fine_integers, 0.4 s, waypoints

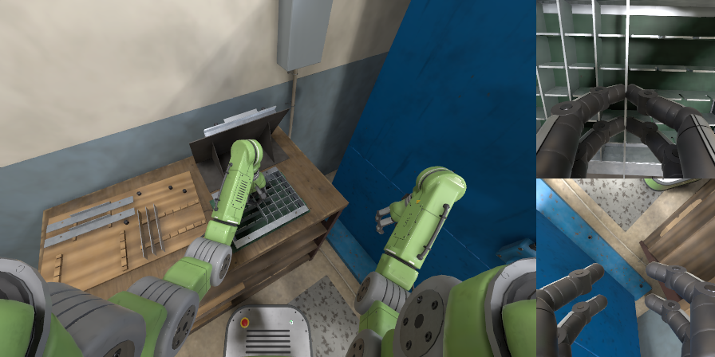R 384 -410 107, 0 0 -100, 22 97 0, 40, tips 18 -28 146, 18 28 147, -18 28 147, -18 -28 147. L 516 57 72, -3 -5 -100, -49 87 -3, 0, tips 19 5 145, 18 -6 146, -18 -5 146, -18 6 145. Base. Head 0 53. Camera 98 8 769, 60 0 -80, 0 -100 0
38435,-40990,10724,-3529,-31174,14,3998,1842,-2809,14636,1842,2789,14675,-1842,2789,14675,-1842,-2790,14676,51589,5710,7205,7895,-29981,591,0,1872,546,14525,1842,-556,14573,-1842,-538,14560,-1842,568,14547,0,0,0,0,9332

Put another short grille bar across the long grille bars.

38456,-40967,10720,-3529,-31173,17,4014,1842,-2834,14641,1842,2824,14682,-1842,2824,14682,-1842,-2826,14683,51482,5714,6411,7964,-30254,495,0,1868,-2203,12652,1842,3370,11469,-1842,3381,11450,-1842,-3324,11511,4,-3,-1,0,9332
